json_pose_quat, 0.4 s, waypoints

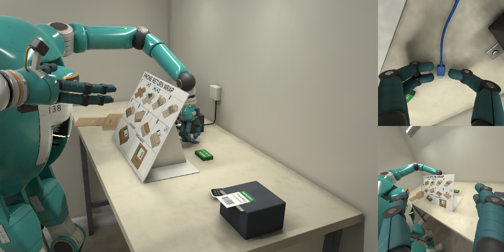R 364 -309 360, 26 96 -9, 92 -28 -27, 126, tips 0 -75 146, 12 74 147, -12 74 147. L 520 297 10, 14 -3 -99, 36 93 2, 24, tips 0 21 129, 12 -20 131, -12 -20 130. Base. Camera 681 -941 497, -14 94 -32, 99 15 1
{"right": {"position": [0.364, -0.309, 0.360], "rotation": [0.479, -0.644, -0.363, -0.473], "gripper": 0.126, "thumb": [0.000, -0.075, 0.146], "index": [0.012, 0.074, 0.147], "middle": [-0.012, 0.074, 0.147]}, "left": {"position": [0.520, 0.297, 0.010], "rotation": [0.070, 0.185, 0.980, -0.004], "gripper": 0.024, "thumb": [0.000, 0.021, 0.129], "index": [0.012, -0.020, 0.131], "middle": [-0.012, -0.020, 0.130]}, "base": [0.000, 0.000, 0.000]}

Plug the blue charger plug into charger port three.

{"right": {"position": [0.364, -0.309, 0.361]}, "left": {"position": [0.520, 0.297, -0.001], "rotation": [0.073, 0.180, 0.981, -0.002]}}
